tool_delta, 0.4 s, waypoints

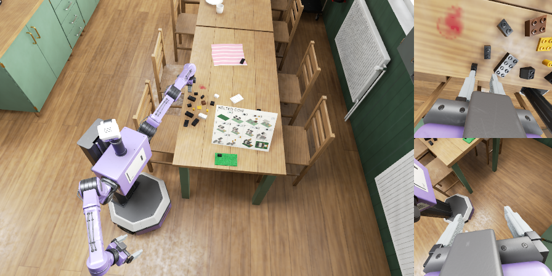R -301 1348 268, 41 77 50, 77 0 -64, 94. L -73 1616 1535, 0 100 -1, -10 -1 -100, 35. Base. Camera 2431, 3 84 55, 100 -4 0

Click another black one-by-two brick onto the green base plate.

R499500500 L493476510501500501500 B500500500
